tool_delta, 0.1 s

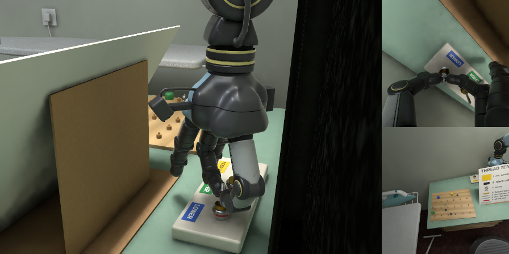R 49 263 449, 0 100 -1, -36 0 93, 8, tips 0 -20 158, 30 106 171, 0 12 160, -30 105 170. Camera 1077, 1 34 94, 100 -2 0

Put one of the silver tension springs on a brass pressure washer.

R500500502500500500492t500502499i500501499m500495498r500501500
